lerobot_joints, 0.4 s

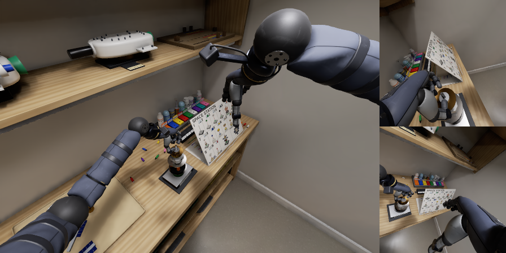R joints 106 42 -76 117 -104 97 -108, 492 -129 527, 0 0 -100, 100 0 0, 96, tips 15 -12 123, 21 106 124, 4 106 125, -13 107 122, -28 104 102. L joints 44 17 -36 77 54 -67 5, 621 41 229, -16 -31 -94, -86 51 -2, 18, tips 17 -24 106, 17 -70 106, 6 -44 71, -10 -40 63, -21 -39 57. Torso joints 875. Base. Head -2 41. Camera 135 -3 775, 76 -3 -65, -3 -100 0
{"right_j1.pos": 105.6, "right_j2.pos": 42.2, "right_j3.pos": -75.7, "right_j4.pos": 117.2, "right_j5.pos": -104.2, "right_j6.pos": 96.8, "right_j7.pos": -107.7, "right_grip.pos": 100, "right_thumb_x.pos": 14.9, "right_thumb_y.pos": -12.0, "right_thumb_z.pos": 123.1, "right_index_x.pos": 21.1, "right_index_y.pos": 105.7, "right_index_z.pos": 124.2, "right_middle_x.pos": 3.9, "right_middle_y.pos": 106.3, "right_middle_z.pos": 125.3, "right_ring_x.pos": -12.5, "right_ring_y.pos": 106.7, "right_ring_z.pos": 121.6, "right_little_x.pos": -28.1, "right_little_y.pos": 104.4, "right_little_z.pos": 102.2, "left_j1.pos": 43.7, "left_j2.pos": 16.8, "left_j3.pos": -36.2, "left_j4.pos": 77.3, "left_j5.pos": 54.3, "left_j6.pos": -66.9, "left_j7.pos": 5.4, "left_grip.pos": 19, "left_thumb_x.pos": 16.8, "left_thumb_y.pos": -23.6, "left_thumb_z.pos": 105.6, "left_index_x.pos": 17.2, "left_index_y.pos": -69.9, "left_index_z.pos": 106.0, "left_middle_x.pos": 6.2, "left_middle_y.pos": -43.6, "left_middle_z.pos": 71.0, "left_ring_x.pos": -9.8, "left_ring_y.pos": -40.1, "left_ring_z.pos": 62.6, "left_little_x.pos": -20.7, "left_little_y.pos": -39.2, "left_little_z.pos": 56.6, "t1.pos": 875.2, "forward.pos": 0.0, "left.pos": 0.0, "turn_left.pos": 0.0, "pan.pos": -2.0, "tilt.pos": 40.7}

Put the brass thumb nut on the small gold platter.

{"right_j1.pos": 105.6, "right_j2.pos": 42.2, "right_j3.pos": -75.7, "right_j4.pos": 117.3, "right_j5.pos": -104.2, "right_j6.pos": 96.8, "right_j7.pos": -107.7, "right_grip.pos": 100, "right_thumb_x.pos": 14.9, "right_thumb_y.pos": -12.0, "right_thumb_z.pos": 123.1, "right_index_x.pos": 21.1, "right_index_y.pos": 105.6, "right_index_z.pos": 124.3, "right_middle_x.pos": 3.9, "right_middle_y.pos": 106.3, "right_middle_z.pos": 125.3, "right_ring_x.pos": -12.6, "right_ring_y.pos": 106.7, "right_ring_z.pos": 121.6, "right_little_x.pos": -28.2, "right_little_y.pos": 104.3, "right_little_z.pos": 102.2, "left_j1.pos": 43.9, "left_j2.pos": 16.8, "left_j3.pos": -36.1, "left_j4.pos": 77.5, "left_j5.pos": 54.4, "left_j6.pos": -67.2, "left_j7.pos": 5.6, "left_grip.pos": 26, "left_thumb_x.pos": 16.4, "left_thumb_y.pos": -18.9, "left_thumb_z.pos": 105.8, "left_index_x.pos": 16.8, "left_index_y.pos": -74.8, "left_index_z.pos": 107.2, "left_middle_x.pos": 6.2, "left_middle_y.pos": -43.6, "left_middle_z.pos": 73.9, "left_ring_x.pos": -9.7, "left_ring_y.pos": -40.1, "left_ring_z.pos": 66.5, "left_little_x.pos": -21.2, "left_little_y.pos": -39.1, "left_little_z.pos": 59.5, "t1.pos": 875.2, "forward.pos": -0.2, "left.pos": 0.0, "turn_left.pos": 0.0, "pan.pos": -2.0, "tilt.pos": 40.7}
